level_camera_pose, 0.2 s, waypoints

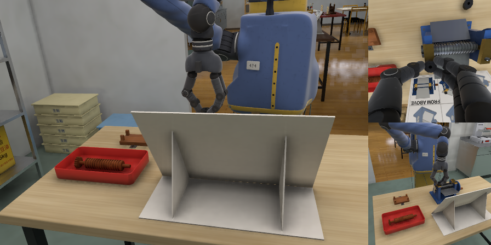R 44 318 891, 0 100 -1, 92 0 -39, 18, tips 0 -22 176, 15 18 177, -15 20 178. Camera 492, -3 38 93, 100 7 0
R511580473500600499592500461018t500500500i500500500m500500500

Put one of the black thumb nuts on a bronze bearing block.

R511580473500600499572500430003t500518493i500490496m500485495
